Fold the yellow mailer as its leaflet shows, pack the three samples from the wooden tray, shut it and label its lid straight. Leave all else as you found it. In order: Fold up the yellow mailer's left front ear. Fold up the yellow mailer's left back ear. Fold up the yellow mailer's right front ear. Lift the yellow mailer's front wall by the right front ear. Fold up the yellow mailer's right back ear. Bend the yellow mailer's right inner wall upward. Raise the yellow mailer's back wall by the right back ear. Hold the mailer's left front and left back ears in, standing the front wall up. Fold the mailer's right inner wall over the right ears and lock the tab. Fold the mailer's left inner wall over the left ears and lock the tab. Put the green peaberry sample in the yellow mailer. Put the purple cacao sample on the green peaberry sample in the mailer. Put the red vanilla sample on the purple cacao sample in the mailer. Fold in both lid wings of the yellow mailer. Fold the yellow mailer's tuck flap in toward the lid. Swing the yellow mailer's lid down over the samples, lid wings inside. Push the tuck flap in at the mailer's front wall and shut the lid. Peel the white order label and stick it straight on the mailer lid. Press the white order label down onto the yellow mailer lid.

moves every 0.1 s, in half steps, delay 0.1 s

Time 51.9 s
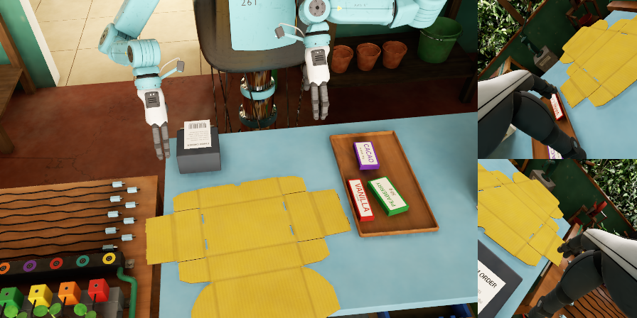C547 R443697457500600500513500401096t515488623i521606624m504606625e403675538 L541682472500600500486500599096t515512623i521394624m504394625e610637507

hold
Lm500502500
Li498500500m500519499
Li496500500m500544485
Li495500500m501554462
Lm502540457
Li498500500m502517470
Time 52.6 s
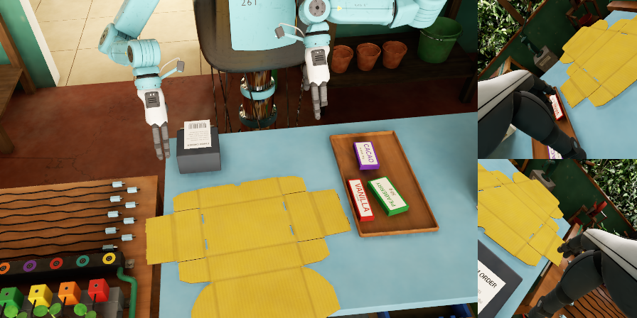C547 R443697457500600500513500401096t515488623i521606624m504606625e403675538 L541682472500600500486500599073t515512623i516395624m505452590e610637507

Lm501504488
Lm500501494
Lm500500495
L496494495
L482472477496500499500
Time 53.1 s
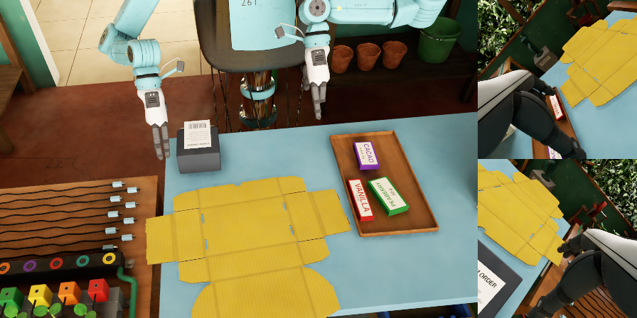C547 R443697457500600500513500401096t515488623i521606624m504606625e403675538 L540682471500600500486500599072t515512623i515394624m506457575e610637507

L459438454490500497500
L440408440487500498500
L435400446487500498500
L448420466491500499500
L472454485494500501500
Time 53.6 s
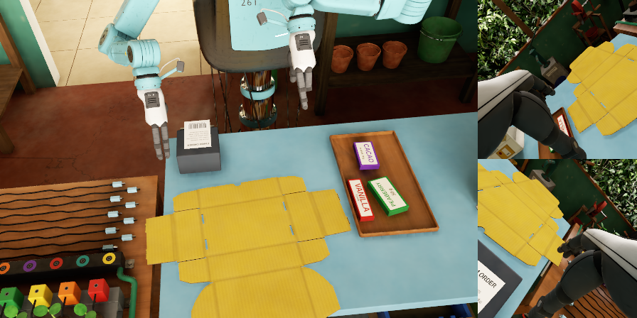C547 R443698457500600500513500401096t515488623i521606624m504606625e403675538 L527662459502600491486509599072t515512623i515394624m506457574e595627497

L491484496497500500500
hold
L500502500
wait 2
Ri499500500m500493500
Ri497500500m500467494 L500500500
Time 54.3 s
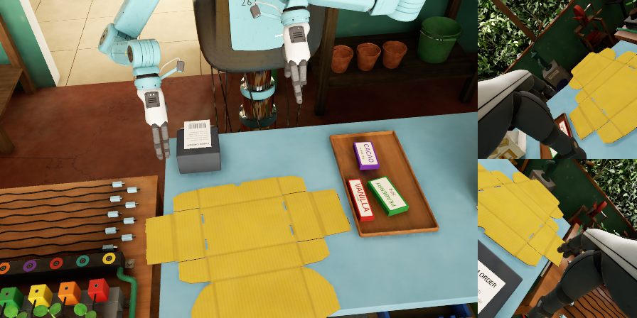C547 R443697457500600500513500401096t515488623i521606624m504606625e403675538 L526660459502599490486510599072t515512623i515394624m506457574e594626497

Ri495500500m501445473
Ri495500500m502451457
Rm502474462
Rm501492479
hold
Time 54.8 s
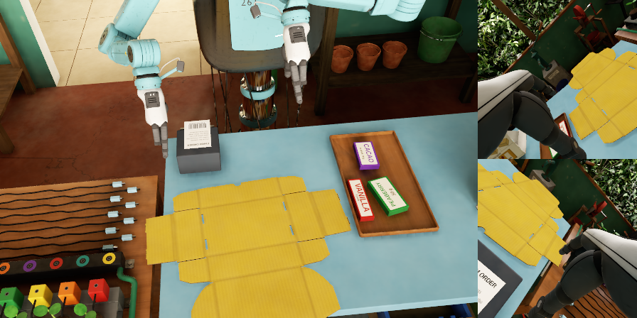C547 R443697457500600500513500401072t515488623i515605624m506545582e403675538 L526660459502599490486510599072t515512623i515394624m506457574e594626497

Rm500499494
Rm500500496
hold
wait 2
R503500500
R509504494501496498500
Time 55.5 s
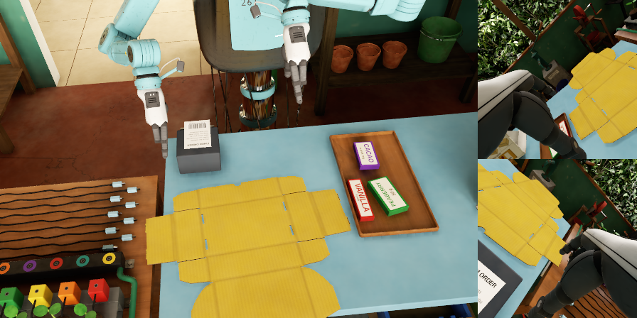C547 R443697457500600500513500401072t515488623i515605624m506544574e403675538 L526660459502599490486510599072t515512623i515394624m506457574e594626497

R520506485502490497500
R534508480506486495500
R546510474507480493500
R559508466506474492500
R572504461506470492500
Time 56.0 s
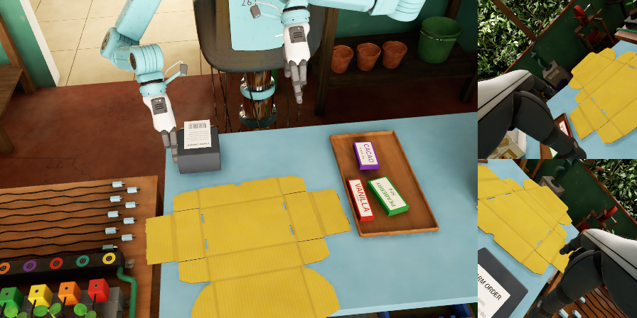C547 R452700452504600505526504403072t515488623i515605624m506544574e408676529 L526660459502599490486510599072t515512623i515394624m506457574e594626497

R585498457505464489500
R594492454504460491500
R600482453501456491500
R604472454499452492500e555470416
R606462455497452493500e554456413
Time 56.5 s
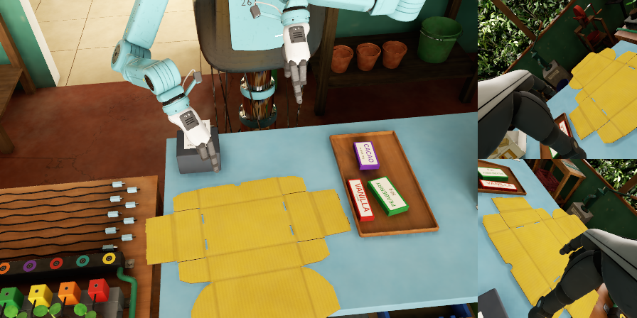C547 R476697441509599511559504419072t515488623i515605624m506544574e422672508 L526660459502599490486510599072t515512623i515394624m506457574e594626497

R603454458495452497500e556446415
R599446460491454499500e557440420
R591440462488456499500e554432428
R579436465487458501500e551424436
R568434467486462502500e549422444
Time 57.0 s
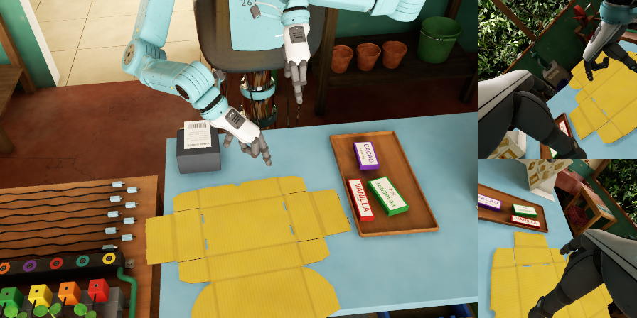C547 R502684430506600508587499451072t515488623i515605624m506544574e436655488 L526660458502599490486510599072t515512623i515394624m506457574e594626497

R558434470487468505500e547422455
R549436473487474505500e541424463
R539440473487478505500e537430472
R529446477487482505500e531440480
R521454481488486503500e524450487
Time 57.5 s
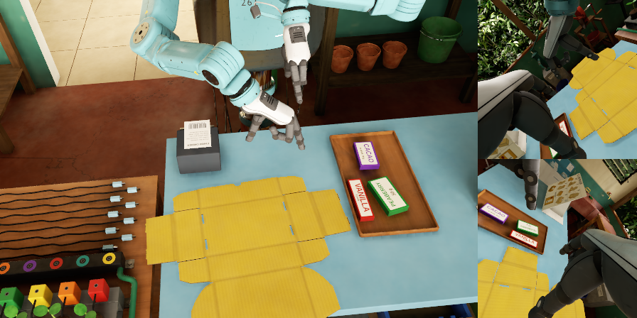C547 R515667422500600497597499476072t515488623i515605624m506544574e447636478 L526660459502599490486510599072t515512623i515394624m506457574e594626497

R515464486490490503500e516460492
R507476490493494503500
R503488495
hold
hold
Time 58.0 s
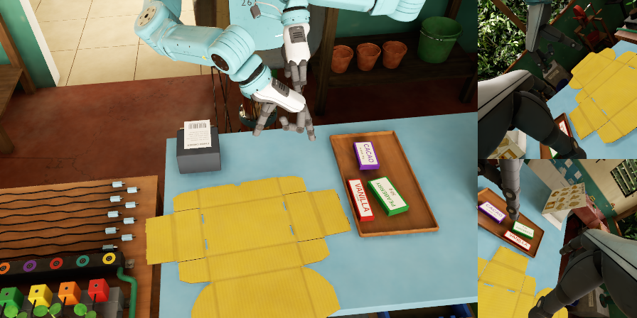C547 R517660418498600490598500482072t515488623i515605624m506544574e450630477 L526660459502599490486510599072t515512623i515394624m506457574e594626497

hold
R500500500
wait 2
R500506500 L500506500e497520500
R500518500e506526499 L500518500e494546501
R500532500e507546497 L500530500e491564499
R501542498e505556496 L500540497e492574497
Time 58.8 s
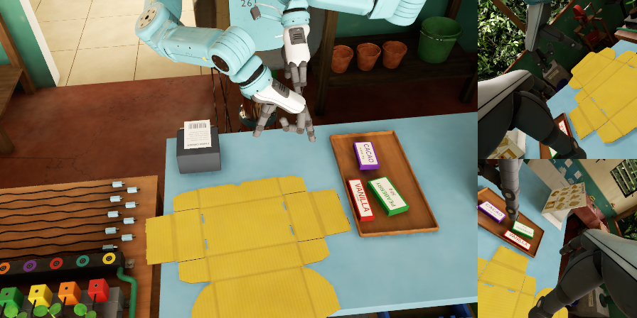C547 R517663419498600490598500482072t515488623i515605624m506544574e451635477 L526662459501599490486510599072t515512623i515394624m506457574e593634497

R500550497e503560495 L501550498e491582499
R500552500e502560497 L500554500e491580499
R500544500e501554496 L500544500500500500500e492566497
R502538501e500550493 L500538500e493558495
R500542500e500550493 L500540500e492560494
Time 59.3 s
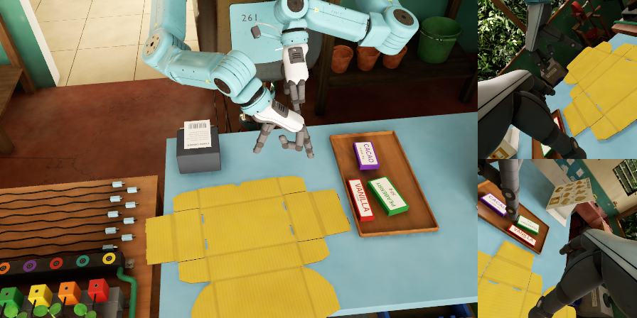C547 R517675418498600490598500482072t515488623i515605624m506544574e451650476 L526674458501599490486510599072t515512623i515394624m506457574e591653496

R500544500e499552494 L500544500e492562494
R500540500e500550493 L500542500e492558494
R500540500e500550493 L500540500e496552492
R500540500e499548492 L500538500e498544489
R498540499e499550492 L498538499e502536487
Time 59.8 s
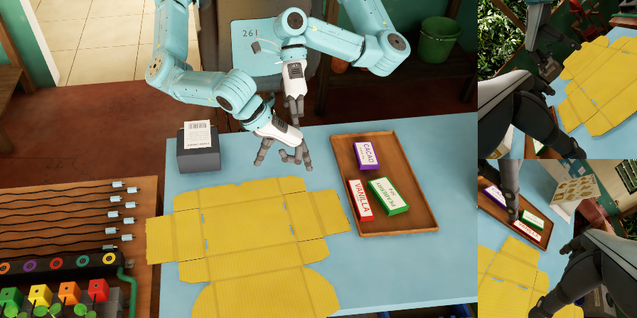C547 R518686418498600490598500482072t515488623i515605624m506544574e451664474 L526686458501599490486510599072t515512623i515394624m506457574e590668494

R498538499e499550492 L498540499e503530485
R500540500e499552492 L500542500e506528485
R502540501e500552490 L500540500e506528485
R500540500e500552490 L502540501e506526485
R499538502e499552492 L502538501e507524483
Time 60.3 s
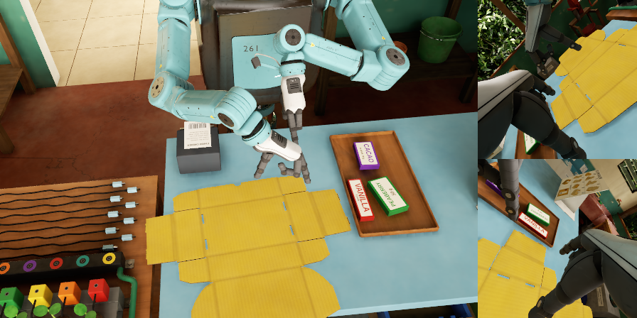C547 R518697418498600490598500482072t515488623i515605624m506544574e450678472 L526696458501599490486510599072t515512623i515394624m506457574e591676491

R499534502e500548490 L500532500e504522481
R500522500e501542488 L500524500e501520481
R500508500e503524492 Le499510487
hold
hold
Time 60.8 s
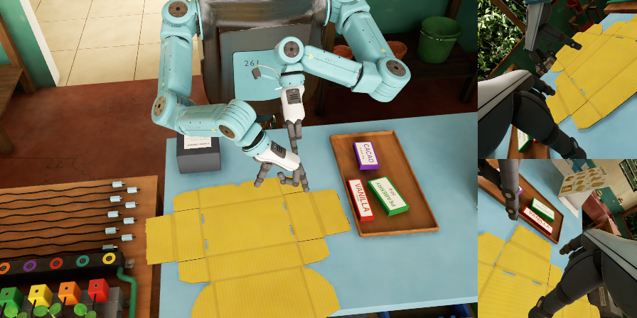C547 R517703418498600490598500482072t515488623i515605624m506544574e450686470 L526702458501599490486510599072t515512623i515394624m506457574e591679487

hold
L500504500
hold
hold
hold
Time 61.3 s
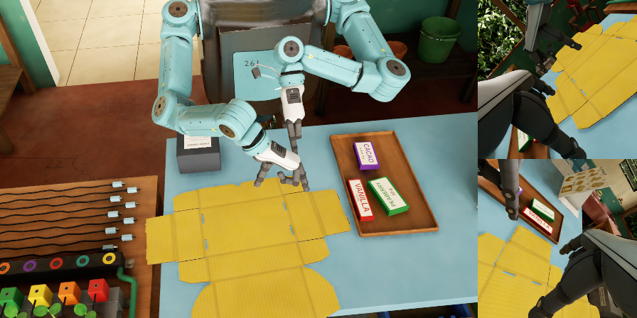C547 R517703418498600490598500482072t515488623i515605624m506544574e450686470 L526702459501599490486510599072t515512623i515394624m506457574e591679487

hold
hold
B501494500
B503480501
B506465502
B508453503
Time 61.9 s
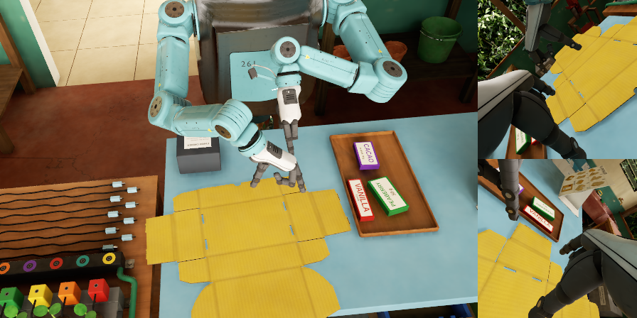C547 R511703416498600490598500482072t515488623i515605624m506544574e443686468 L519702456501599490486510598072t515512623i515394624m506457574e584679485

B509447503
B510447504
B509452503
B507462502
B504476502
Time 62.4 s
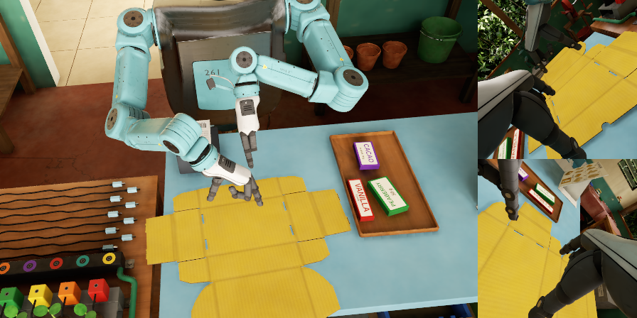C547 R485703407499600490599500483072t515488623i515605624m506544574e418686458 L493702448502599490485510598072t515512623i515394624m506457574e559679477

hold
hold
hold
hold
hold
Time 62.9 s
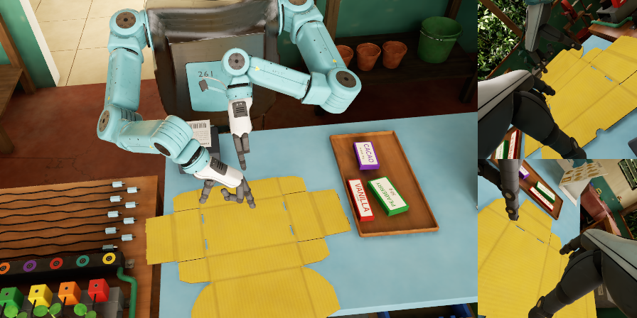C547 R484703407498600490599500484072t515488623i515605624m506544574e416686458 L492702447502599490485510598072t515512623i515394624m506457574e557679477

hold
hold
hold
hold
hold
